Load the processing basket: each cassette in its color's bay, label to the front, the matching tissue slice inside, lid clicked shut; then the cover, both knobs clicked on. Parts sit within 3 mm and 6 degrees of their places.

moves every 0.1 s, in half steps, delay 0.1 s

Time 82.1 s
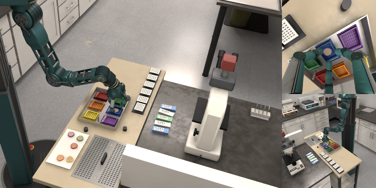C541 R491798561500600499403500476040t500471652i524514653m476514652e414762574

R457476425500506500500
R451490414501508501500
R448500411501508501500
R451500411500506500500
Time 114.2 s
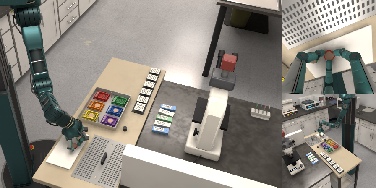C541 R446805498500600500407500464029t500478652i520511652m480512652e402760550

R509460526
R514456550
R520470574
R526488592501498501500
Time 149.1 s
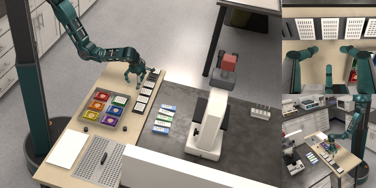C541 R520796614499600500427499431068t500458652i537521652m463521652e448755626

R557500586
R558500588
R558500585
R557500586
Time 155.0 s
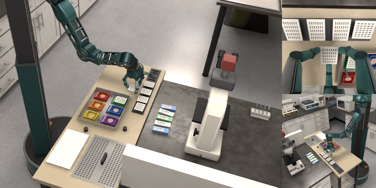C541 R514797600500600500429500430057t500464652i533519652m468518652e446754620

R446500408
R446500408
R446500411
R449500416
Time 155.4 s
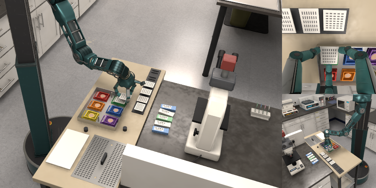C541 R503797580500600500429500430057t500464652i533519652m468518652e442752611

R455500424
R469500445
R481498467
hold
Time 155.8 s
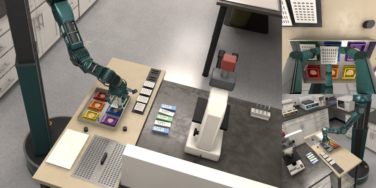C541 R494797564500600500429500430057t500464652i533519652m468518652e440749603

hold
R501500501
R500500500
hold
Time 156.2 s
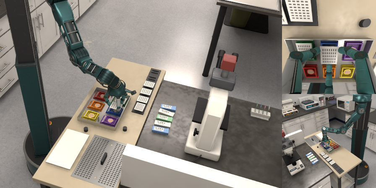C541 R493797563500600500429500430057t500464652i533519652m468518652e440749602

hold
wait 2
R500502503
R499506501501498499500
R500516500
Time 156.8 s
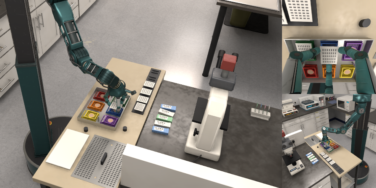C541 R493797563500600500429500430057t500464652i533519652m468518652e440749602

R500524500500498500500
R500524500
R500516500
R500510500
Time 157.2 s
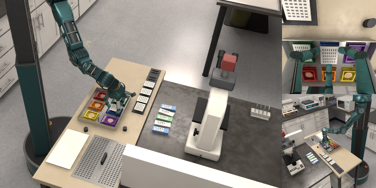C541 R492801563500600500430500429057t500464652i533519652m468518652e439749602

R500506500
R500504500
R500502500
R500502500
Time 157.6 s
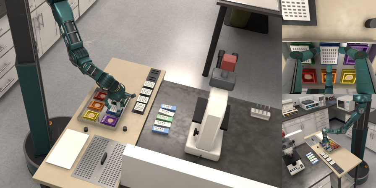C541 R493803563500600500430500429057t500464652i533519652m468518652e439749602

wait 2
Rt500502500i498498500m501499500
Rt500501500i499500500m500500501
Rt500499500i501500500m499501500
Rt500498500i502501500m499501500
Rt500497500i502501500m498501500
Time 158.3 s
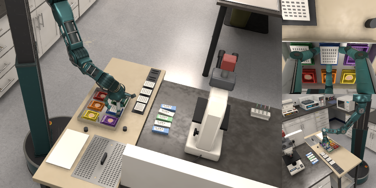C541 R493803563500600500430500429059t500463653i534519653m467519653e439749602

Rt500497500i503501500m497502500
Ri501501500
Rt500498500
hold
hold
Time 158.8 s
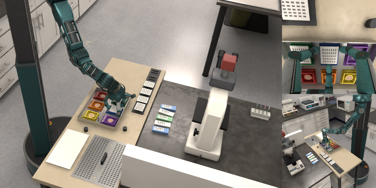C541 R493803563500600500430500429065t500459653i536521653m464521653e439749602

R500496500
R500492500
R500486500
R500482500
R500484500t500506500i495497500m505497500
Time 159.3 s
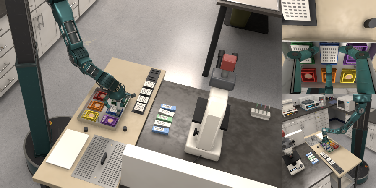C541 R492801563500600500430500429066t500459653i536521653m464521653e439749602

R500490500t500512500i490494500m510494500
R500494500t500508500i493496500m508496500
Rt500507498i490495497m510494497
Rt500502500i498499500m502499500
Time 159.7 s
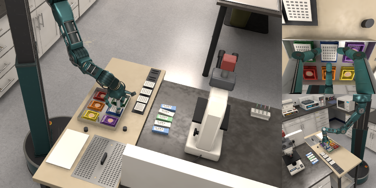C541 R492799563500600500430500429048t500469653i528516653m472516653e439749602

Rt500504499i495497499m505497499
Rt500511496i487492495m513492495
Rt500501500i498499500m502499500
Rt500497502i504502502m496502502
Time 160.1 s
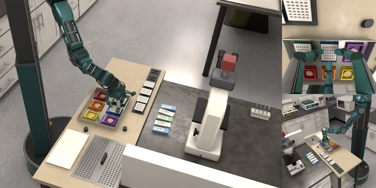C541 R492799563500600500430500429032t500475651i521512650m480512651e439749602

R499500501
hold
hold
hold
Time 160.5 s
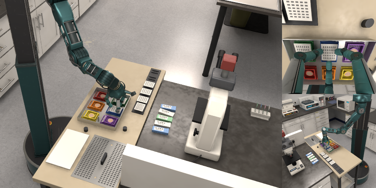C541 R492799563500600500430500429039t500472653i524514652m476514652e439749602

R501504501
R501510501t500503500i498499500m502499500
R500516500t500505500i496498500m504498500
R500518500t500505500m504498500
R499520501t500505500i496498500m504498500
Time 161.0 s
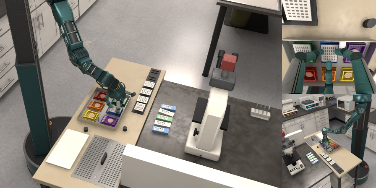C541 R493801563500600500430500429035t500475653i523513652m477513652e439749602

R499526501t500506500i496498500m504497500
R499530501i496497500
R500532500t500506499i496498500m504497500
Rt500506499i496498500m504497500
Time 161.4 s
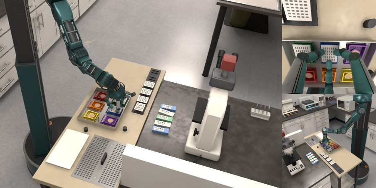C541 R493801563501600500430501429029t500478653i519511652m479512652e440749602

Ri496498500
Rt500506499i496497500
Rt500506500i495497500m504498500
R497530500t500495500i502501500m500500501
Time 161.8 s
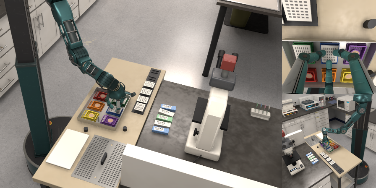C541 R493801563501600500430501429025t500482653i518510653m480511652e440749601

R497520500t500492500i503502500m499500500
R500506503t500493500i502501500m501500500
R512484505501506501500t500488501i508504501m495503501
R526466510500512500500t500483500i514508500m488507501
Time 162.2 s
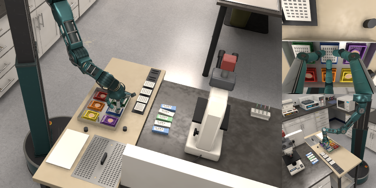C541 R493801563500600500430500429025t500479651i518510652m481511651e440749602

R550466516499524499500t500484500i515509500m486508500
R572482525500536500500t500488500i513507500m486508500
R588494528500544500500
R595500529499546499500
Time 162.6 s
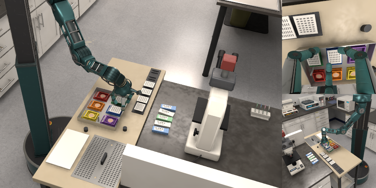C541 R502796566500600500419500442060t500460652i533519652m468519652e444748603

R592502526499544499500
R581500524499538499500
R555498517500526497500
R530498511500516497500
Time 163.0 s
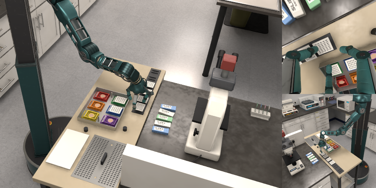C541 R521796572499600500405499470068t500458652i537521652m463521652e453744607

R513500504
hold
hold
hold
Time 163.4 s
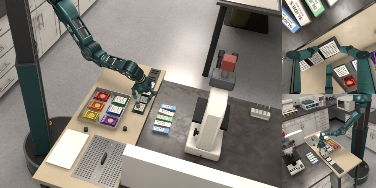C541 R526796573500600500403500477068t500458652i537521652m463521652e455743608

hold
hold
R497502500
R499512499499502501500
R499524499
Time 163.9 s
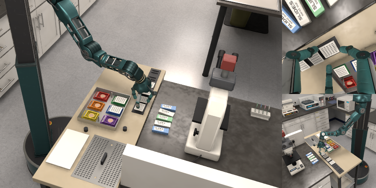C541 R525796573500600500403500477068t500458652i537521652m463521652e455743608

R500536500
R500544500
R500534500
R500520500
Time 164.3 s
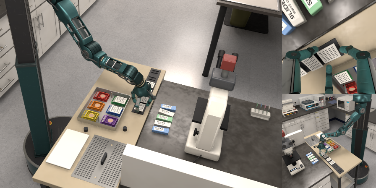C541 R525804573499600500403499478068t500458652i537521652m463521652e455743608

hold
hold
hold
Rt500505500i496498500m504498500
hold
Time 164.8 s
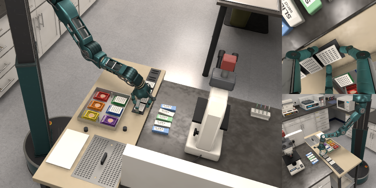C541 R525805573500600499403500477068t500458652i537521652m463521652e455743608

Rt500505500i496498500m504498500
Rt500505500i496498500m504498500
Rt500504500i496498500m504498500
Rt500499500i496498500m499500500
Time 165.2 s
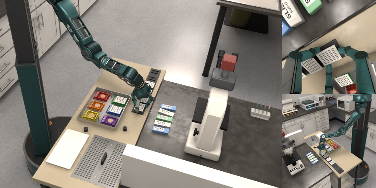C541 R525805573500600499403500477058t500464652i532519652m467519653e455743608

Rt500502499i497498499m504498499
Rt500503499
Rt500504499
hold
